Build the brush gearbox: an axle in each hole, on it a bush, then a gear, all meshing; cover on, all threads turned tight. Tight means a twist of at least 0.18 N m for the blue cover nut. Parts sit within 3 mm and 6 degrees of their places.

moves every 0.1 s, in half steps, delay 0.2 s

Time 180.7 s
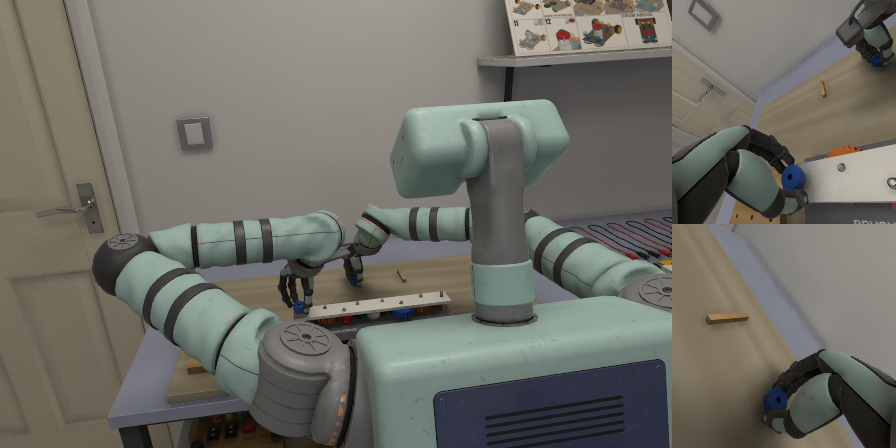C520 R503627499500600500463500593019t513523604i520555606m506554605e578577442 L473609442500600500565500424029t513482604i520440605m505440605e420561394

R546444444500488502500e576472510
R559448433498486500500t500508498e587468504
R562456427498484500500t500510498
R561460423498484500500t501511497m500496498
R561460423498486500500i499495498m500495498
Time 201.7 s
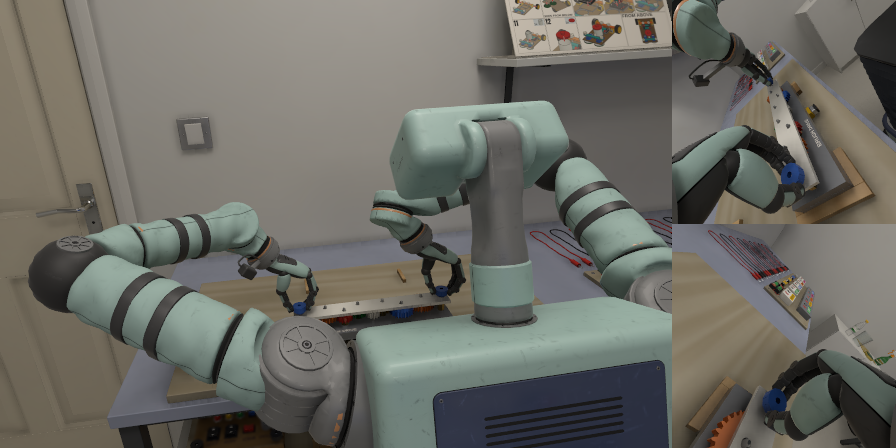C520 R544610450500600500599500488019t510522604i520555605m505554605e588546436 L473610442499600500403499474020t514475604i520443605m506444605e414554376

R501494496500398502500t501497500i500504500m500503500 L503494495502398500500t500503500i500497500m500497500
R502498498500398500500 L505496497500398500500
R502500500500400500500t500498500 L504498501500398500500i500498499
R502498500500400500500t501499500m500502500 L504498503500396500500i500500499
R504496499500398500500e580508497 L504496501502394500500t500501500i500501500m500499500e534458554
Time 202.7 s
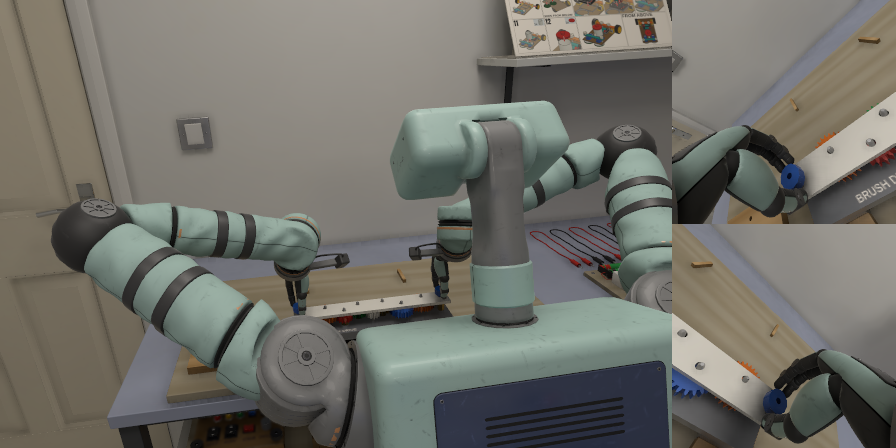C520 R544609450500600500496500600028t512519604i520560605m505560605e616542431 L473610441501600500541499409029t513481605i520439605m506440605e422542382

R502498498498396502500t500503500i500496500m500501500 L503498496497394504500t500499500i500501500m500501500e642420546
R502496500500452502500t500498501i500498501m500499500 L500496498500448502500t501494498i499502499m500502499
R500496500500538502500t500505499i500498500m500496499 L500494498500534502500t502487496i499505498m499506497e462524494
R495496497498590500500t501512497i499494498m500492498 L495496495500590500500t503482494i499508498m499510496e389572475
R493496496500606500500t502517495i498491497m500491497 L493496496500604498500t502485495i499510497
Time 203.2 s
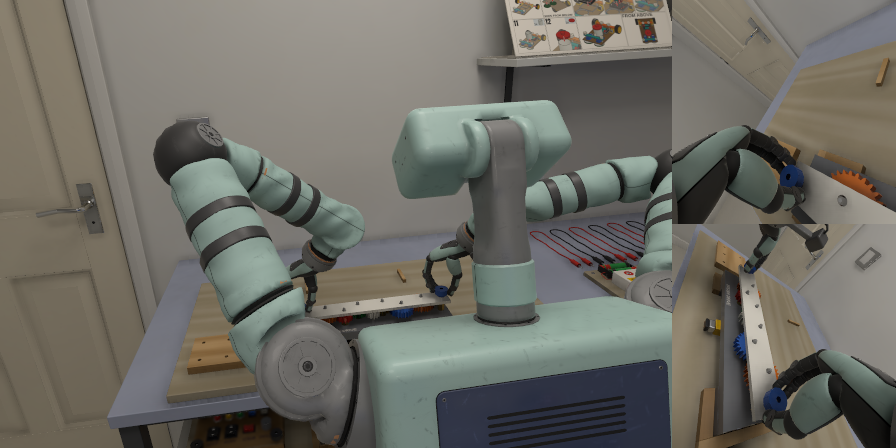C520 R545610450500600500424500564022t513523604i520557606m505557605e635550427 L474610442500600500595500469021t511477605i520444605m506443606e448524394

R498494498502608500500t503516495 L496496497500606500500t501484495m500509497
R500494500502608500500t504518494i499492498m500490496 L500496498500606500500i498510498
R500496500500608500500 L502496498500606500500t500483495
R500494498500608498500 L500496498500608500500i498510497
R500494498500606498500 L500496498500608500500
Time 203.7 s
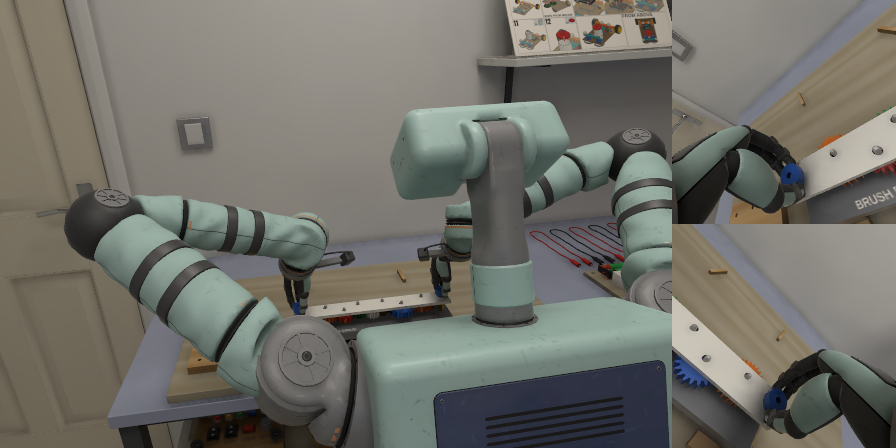C520 R544610450499600500506500600018t512524604i520555605m506554605e614542431 L473610442500600499533499405018t514475604i520444605m505446605e420544380

R500496500500604500500 L503496496500604498500
R502494500500604500500 L502496498500602498500t499485495i499510497
R502494498500604500500 L502496500500602498500
R500496498500604498500t502511497i499496499m499495498 L504496501498602498500t499492498i499506499m500505498
R502496498500604498500t500501500i500499500m500499500 L504496499498604498500t500499500i500501500m500501500e518498559
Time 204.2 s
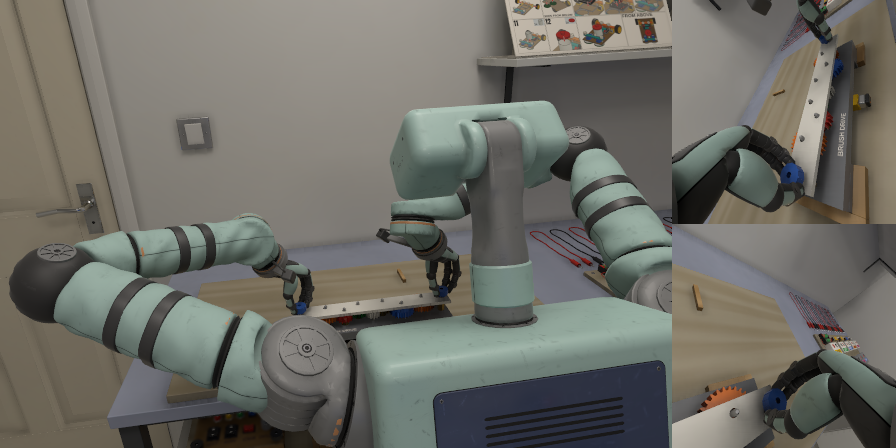C520 R544610450499600500586501551018t512524604i520554605m506553605e594541434 L473610441499600500439499421018t513474604i520443605m505445605e412554368

R502494498500566500500t500499500i500501500m500501500 L504496499500566498500t500501500i500499500m500499500
R502496498500484500500t500499500i500502500m500502500 L504496499500482498500t500502500i500499500m500499500
R503496496500422500500t501499500i500503500m500502500 L503496495500420500500t500502500i499498500m500498500
R501494494500402500500t501498500i500503500m500502500 L501494494500400500500t500502500i499497500m500497500
R501496496500398500500t501497500i500503500m500503500e536484493 L505494497500398500500t500505500i500496500m500496500
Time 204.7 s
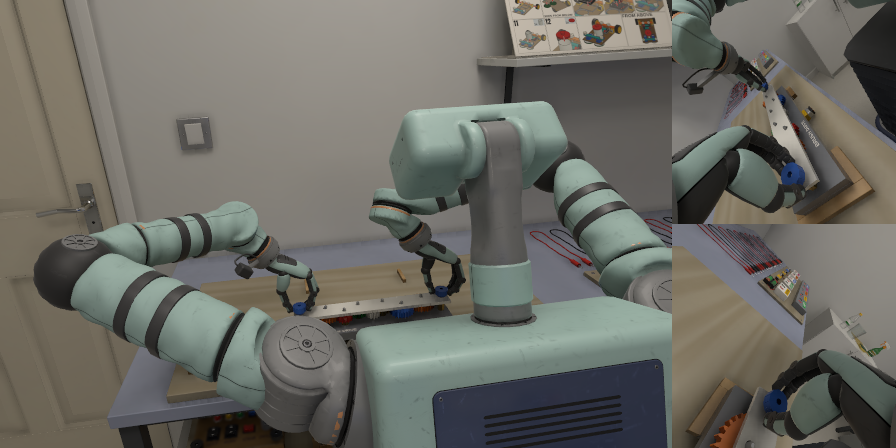C520 R544610451500600500600500497021t510521604i520556605m506556605e589545435 L473610442500600500406500466021t513477605i520442606m505444606e413554374

R502498500500400500500i500502500 L504498499500398500500i500496500m500497499
R504498503500400502500 L504498501500396500500i500498500
R502498500500398502500i500501500m500502500 L504496503502394500500i500501500m500500499
R503496496500398500500 L502494500502394500500m500501500e544452564
R503496496500396500500 L502494498502394500500
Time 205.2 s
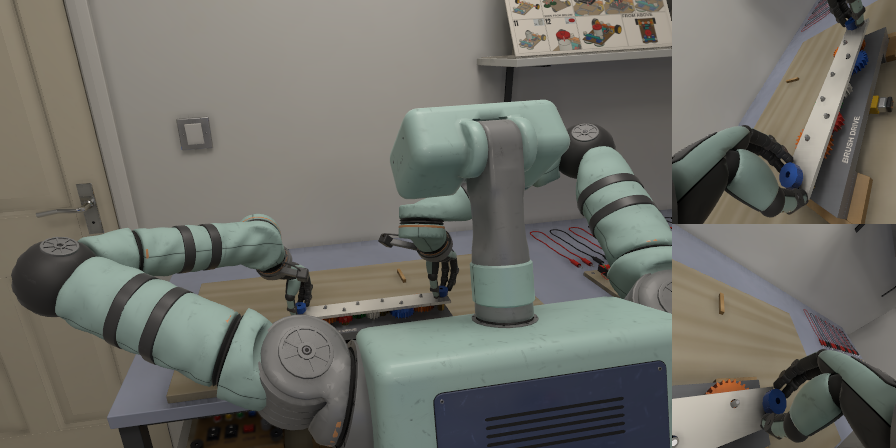C520 R544609450500600500560500580028t512519604i520560605m506559605e600539433 L473610441500600499474499403031t513481605i520437606m505438605e413551370

R502498498500396502500 L502496498502392502500i500501500
R504498499500396502500 L502498500500392502500e600426578
R504498501500396502500t501500500 L502496500500392502500
R502498498498396502500 L503496496497394504500e624428553
R502496500500410502500 L501496496498406502500e641422530
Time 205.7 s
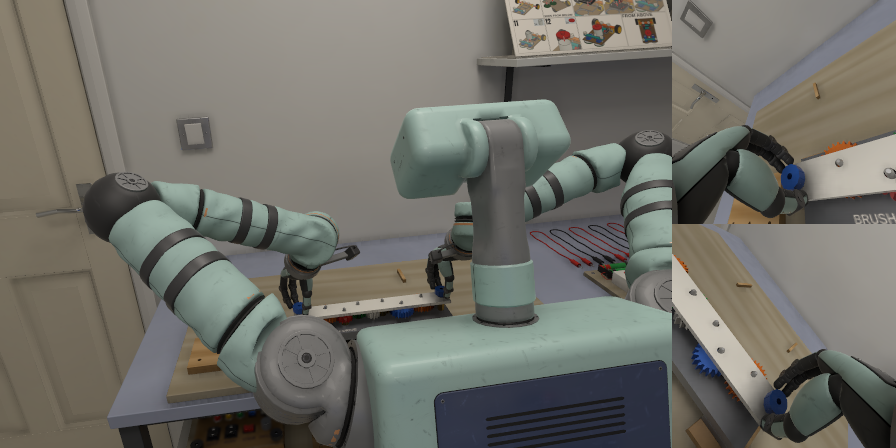C520 R544609450501600500465500594029t512518604i520560605m506560605e625545429 L473610442501600500568499426030t513482605i520439606m505439605e430536388

R500494500499450504500 L498494498500446502500e600446509
L498492498502482502500
R496498499
R496498499500500500500
hold
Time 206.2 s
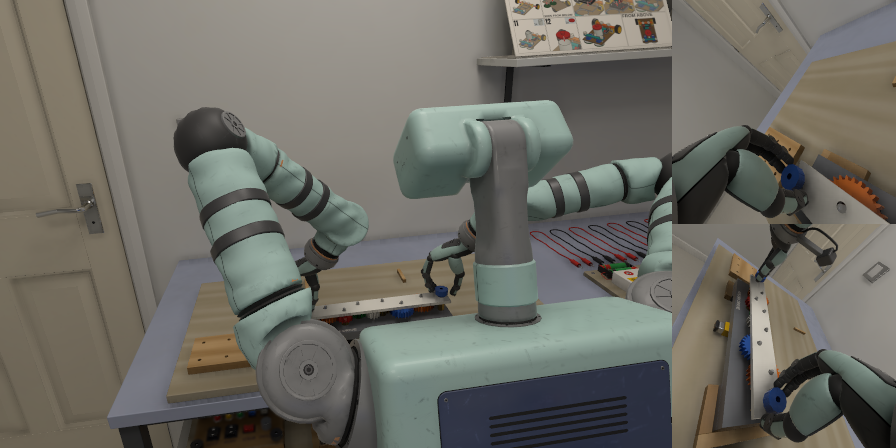C520 R545609450499600500417499555029t513519604i520560605m506560605e636551426 L474609442500600500598500482030t513482605i520439606m505439605e455520394

hold
R502498498500502500500t500503500i500496500m500496500 L502498498500502500500t500496500i500505500m500504500
R500500500500504498500t500504500i500495500m500495500 Lt500495500i500506500m500505500
Rt500504500i500495500m500495500 L500498498500504500500t500495500i500506500m500505500
R500498498500510500500t500504500i500496500m500496500 L500498498500510500500t500495500i500504500m500505500e478516506
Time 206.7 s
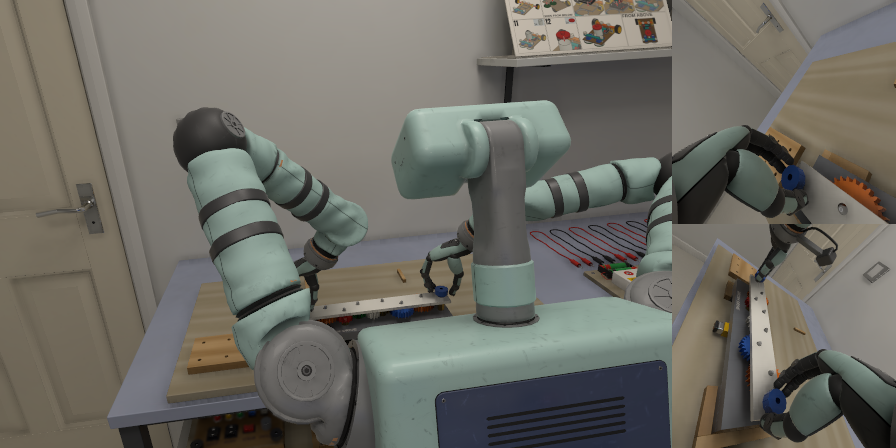C520 R545609450499600500417499555028t513519604i520559605m506560605e636551426 L473610442500600500598500481029t513481605i520440606m505440605e455520395

R501498496500544500500t500504500i500499500 L500498498500544500500t500496499i500503499m500501499e424546502
R500498498500580500500t500505499i499496499m500497499 L500498498500580498500t501492497i500505498m500503498e378572487
R496496497500598500500t501511497i498492498m499493497 L496498497500596498500t501487496i499508497m500506497
R498496498500604500500t502517494i498489497m499491496 L498496498500602500500t501486495i499509497m500508497
R500496498500606500500t504517494i499491497 L500496498500604500500t500484495
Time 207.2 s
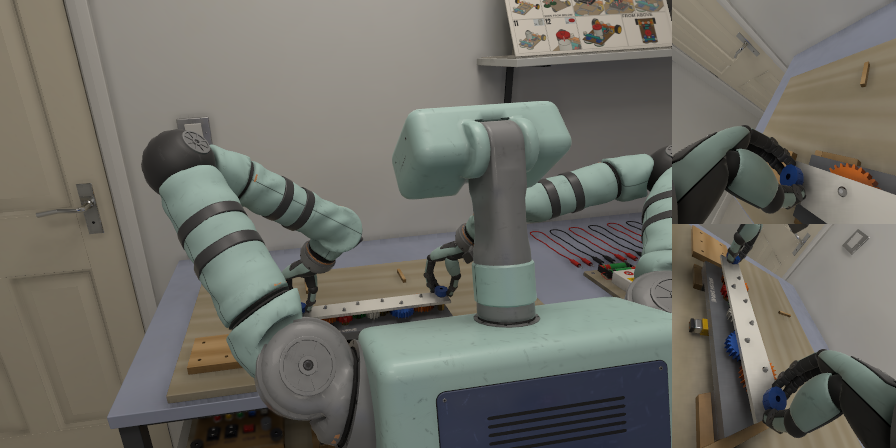C520 R545610450500600500439500579019t512523604i521556606m506555606e632548428 L474610442500600500587500450020t513476604i520445606m505444605e440529393

R498496498500606498500t504518494i499489497m500491497 L500496498500604498500t500484495i499509498
R498496498500606498500m500492497 L500496498500604498500
R500496498500606498500i498490497 L500496498500604498500
R500496500500606498500 L500496498500606498500
R500496500500606500500t505517495i498492497m500494497 L500496500500606498500
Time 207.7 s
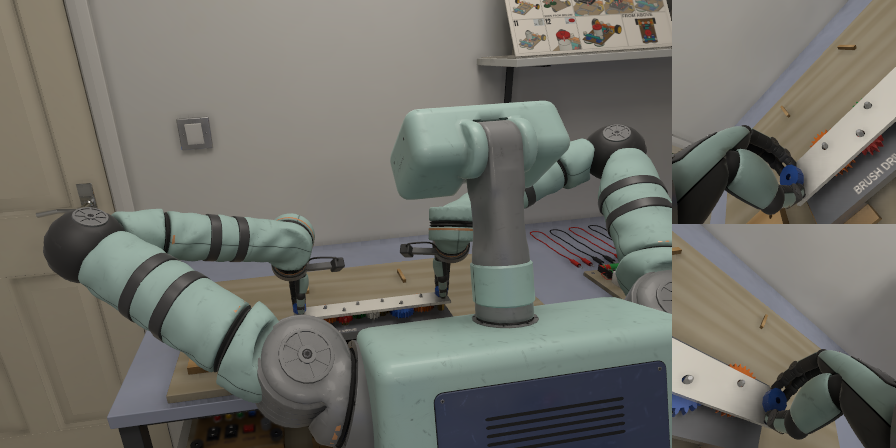C520 R545610450499600500533501594017t511524604i521554605m505553605e607540432 L474610442500600499508499400018t513476604i520446605m505445604e416548376

R500496500500606500500t505516496i499493498m500494498 L500496500502604498500
R500496500500606500500t504512497i499495498m500496498 L502496500500604498500t500489497i498507498m500506498
R500496500500606500500t501504499i500498499m500498499 L502496500500604498500t500496499i499503499m500502499
R502496500498592500500t500499500i500501500m499500500 L502496500500590498500t500501500i500499500m500499500e516498550
R502496500498518500500t500499500i500501500m500501500 L504496501498518498500t500502500
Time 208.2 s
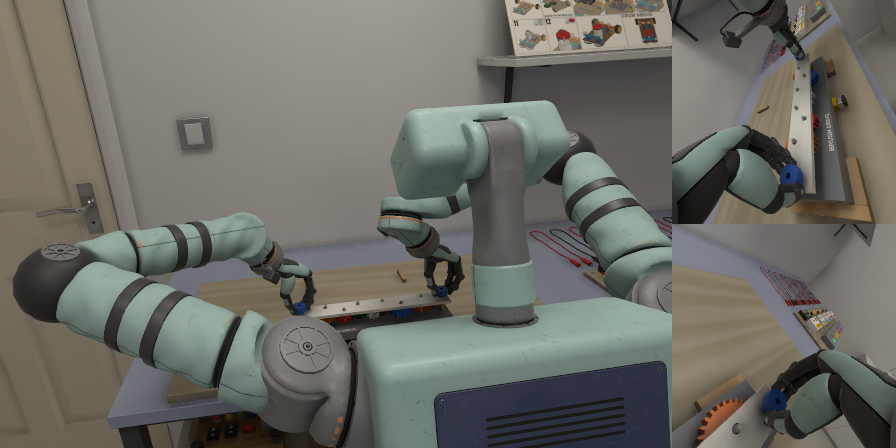C520 R544610450500600501597500523017t511523604i520554605m506553605e590543434 L473610441499600500421499439018t514475604i520445606m505444605e412554370

R502496498500438500500t501498500i500502500m500501500 L504496499498438500500t499502500i500499500m500499500
R501496496500400502500t501498500i500502500m500502500e522478490 L503496495500402500500t499502500i500498500m500498500
R501496496500394502500t501495500i500505500m500505499 L503494496502398500500t499503500i500497500m500496500
R502498500500394500500t502497500i500505500m500506499 L504496501500398500500m500497500
R504500501500394500500 L504498501500396500500i500497500
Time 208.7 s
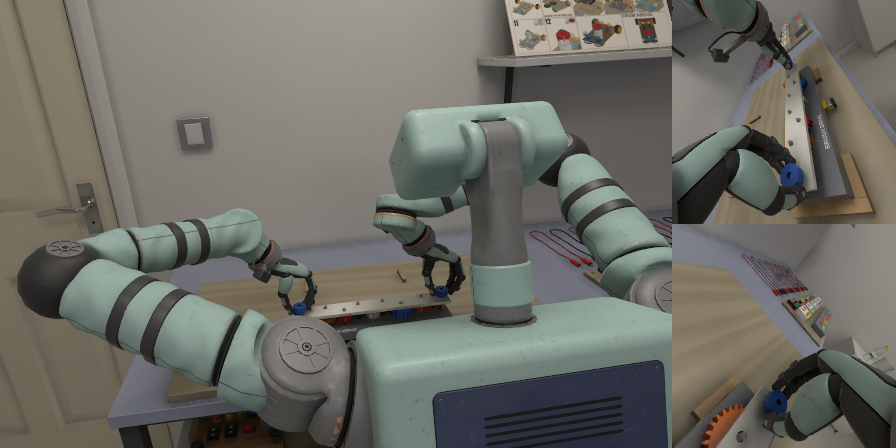C520 R544610450500600500596500528023t510521604i520556605m505556606e590542434 L473610441499600500424499435024t514478604i521442606m505442605e412554369

R502498498500396500500t502500500i500501500m500502500 L504496501502394500500m501500500
R502496498500396500500 L504494501502394500500t500502500i499499499m500501500e542452562
R502496498500396502500 L502496500502394500500
R503496496500398502500t501503500i500497500m500498500 L502496500502394502500t499498500i499505499m500502500
R504498499500396502500t500505500i500495500m500496500 L502496498500394502500t499496500i500505500m500505500
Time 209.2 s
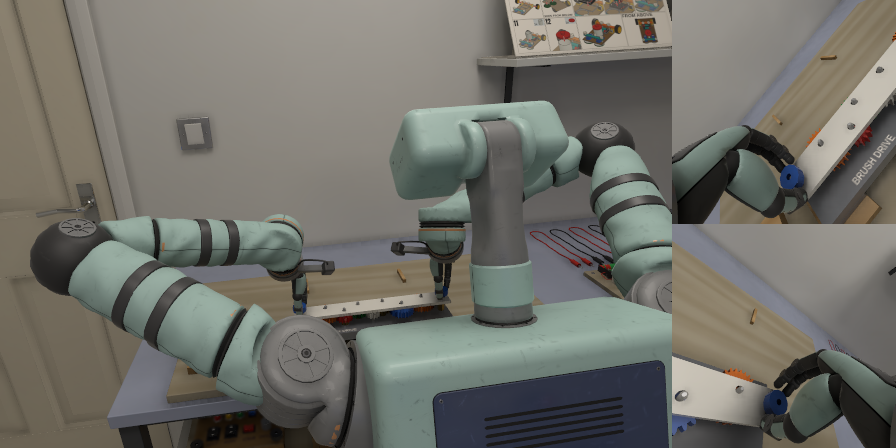C520 R544610450501600500528500596031t512518604i520561605m505561605e608539432 L473610442501600499512499401029t513480604i521439606m506439605e417547376

R502498498500396502500i500495500 L500496498500396502500e606430567
R502498498498396500500t500504500i500495500m500496500 L500496498497396504500t500497500i500504500m500505500
R502496500500412502500t500504500m500496500 L501496496497410504500t501501500i500499500m499500500e632424532
R502498500499486504500t500499500i499499499m500496500 L500498498500482502500t501494499i500502499m500502499e544474505
R500498498498564502500t500505499i499496499m500499500 L500494498500560500500t502487496i499506498m500506497e423550488
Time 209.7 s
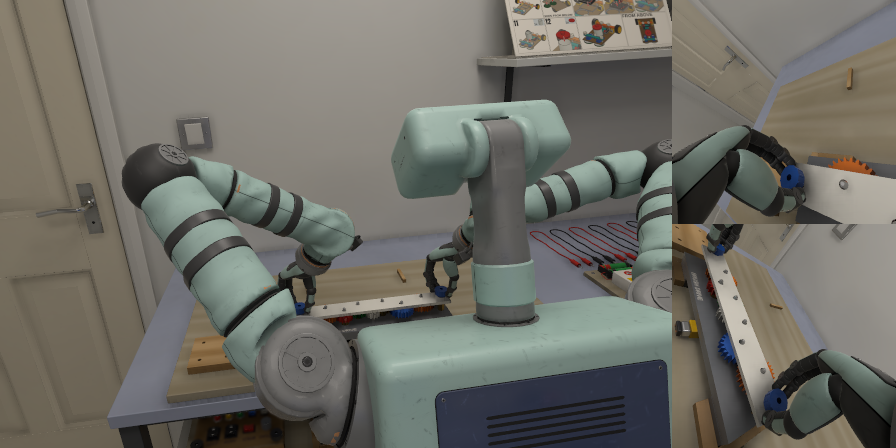C520 R544610450501600500434501575022t513522604i521556606m505557605e632548427 L473610442501600500589499455022t512479604i520444605m505444605e441529394

R495496497498598500500t501512496i498491497m500496498 L495496497500596500500t502483495i499509498m500510496
R494496499500606500500t502518494i498489497m500494497 L495496497500602500500
R500496500500610500500m500494497 L498496498500604500500t500484495
R500496500500610498500t504518494i499490497m500493497 L500496498500604500500i499508498
R500496500500608498500m500494498 L500496498500606500500
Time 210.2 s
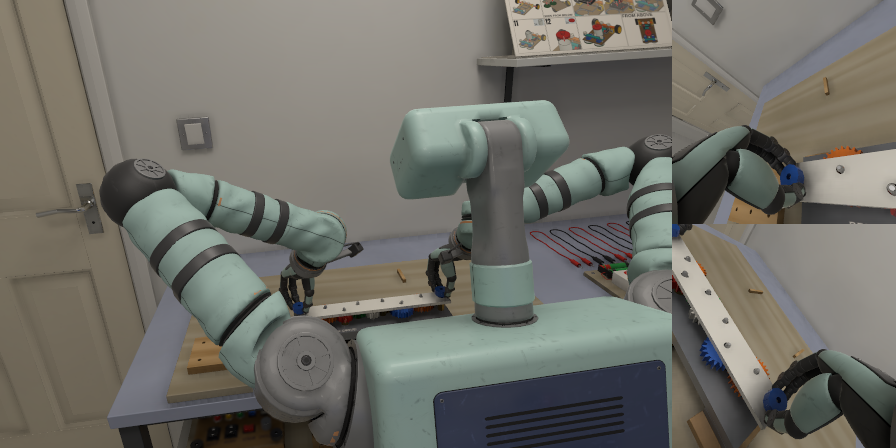C520 R544610450500600499473501596018t511524604i520555605m505554604e623544430 L474610442500600500562500422018t515475604i520445605m505445605e429536388

R502496500502608498500t505518494 L500496498500606500500
R502496500502610498500 L500496498500606498500
R502494500500610500500 L500496500500606498500
R502496500500608500500 L502496500500604498500
R502496500500608500500t504514496i498494498m500496498 L502496500500604498500t499489497i499507498m500507498
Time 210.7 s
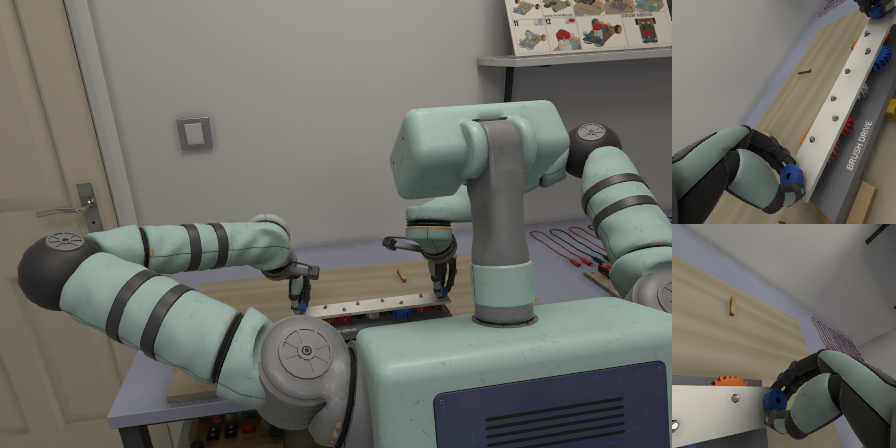C520 R544610450500600500567500574017t511524604i521553605m505554604e598540433 L473610441499600499468499405018t514474604i520445605m505444605e413552369

R502496500500608500500t502505499i499498500m500499500 L502496500500604498500t500496499i500502499m500502499
R502496500500594498500t500499500i500501500m500501500 L504496501500590498500t500501500i500499500m500499500
R502496498500520498500i501501500m500501500 L504496501498518498500t500501500i500499500e506498518
R502496498500440500500t501498500i501502500m500502500 L504496499498438500500t500502500i500498500m500498500
R503494496502404500500t502498500i500503500m500502500e521478490 L503496495500402500500t499502500i500498500m500497500
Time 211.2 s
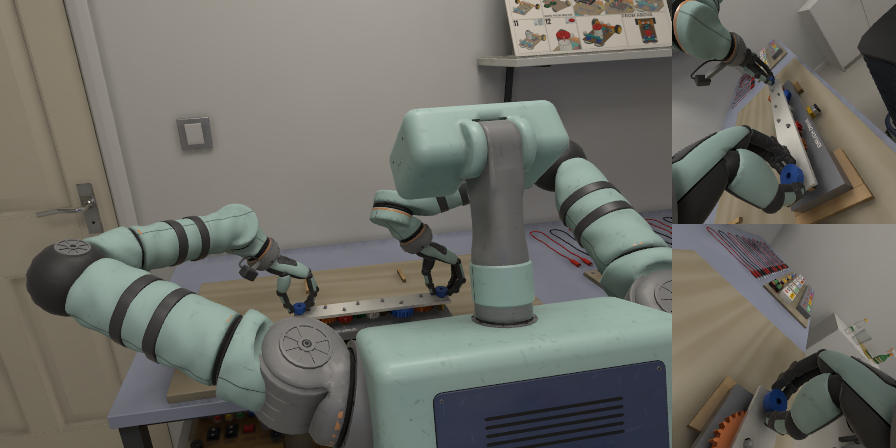C520 R544610450500600500599500488019t509523604i520554605m506555605e588546436 L473610442500600501405500470020t515475604i521444605m505443605e413555375

R503494496502396500500t501496500i500504500m500503500 L503496496502398500500t500503500i500497500m500497500
R502498498500396500500t500497500 L504496499500396500500i499498500
R502500500500396500500t501498500i500502500m500502500 L504496501500394500500t500502500
R502498498500396500500i499502500 L504496503502394500500t499502500e527464545
R502496498500396500500t502500500m500501500 L504496501502396500500
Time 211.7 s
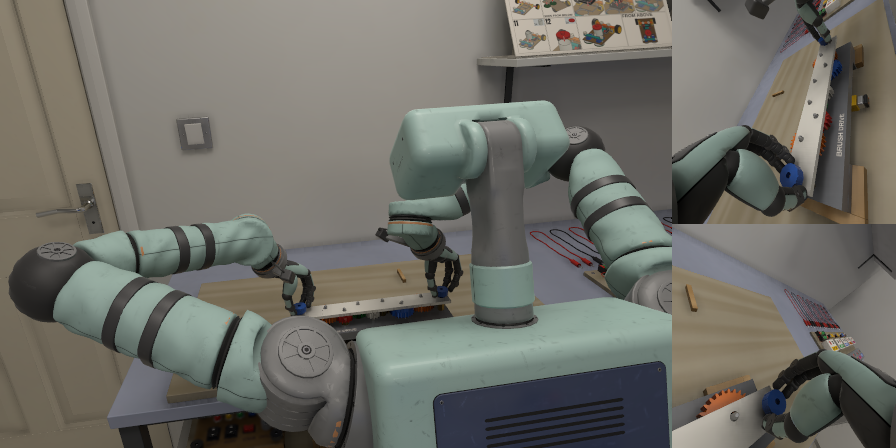C520 R544610450500600500577500563027t511519604i521559605m506558605e595540433 L473610441500600499455499411027t514479604i521440605m505440605e412553368

R503496496500396502500m500501500 L502494498502396500500t499502501
R503496496500396502500 L502496500500394502500e579432582
R502498498498396500500 L502496500500394502500t499501500
R504498501498396500500 L500496498500394502500
R504498499500396502500 L500498498497394504500e617434555
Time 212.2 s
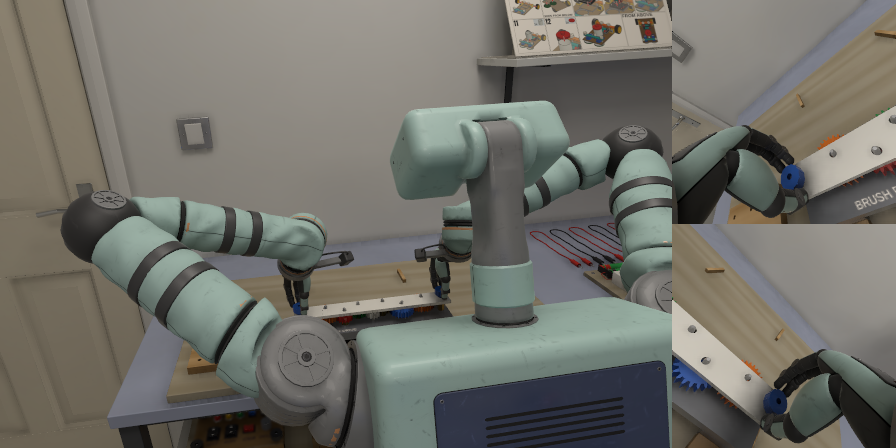C520 R544610450500600500488500599029t512518604i520561605m506560605e618542431 L473610442501600500549499413030t513482605i520440605m505439605e424540384

R502496500499404504500 L503498496497402504500e646418533
R500496502499442504500 L500494498500438502500e612438511
hold
R496496497498498500500 L496496497500496500500
hold
